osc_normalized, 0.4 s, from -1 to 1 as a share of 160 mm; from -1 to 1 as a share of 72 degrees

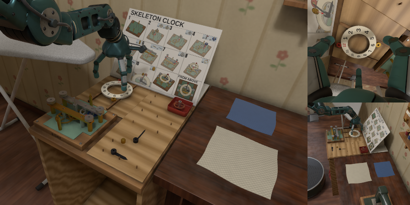R 573 281 832, 0 0 -100, -96 -29 0, 131, tips 0 -74 152, 64 37 152, -64 37 152. Base. Camera 169 -356 1263, 56 59 -58, 76 -64 9

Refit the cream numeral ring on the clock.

[0.001, 0.001, -0.012, 0.000, 0.000, 0.000, -0.77, 0.000, 0.000, 0.000, 0.000, 0.000, 0.000, 0.000, 0.000, 0.000, 0.000, 0.000, 0.000]
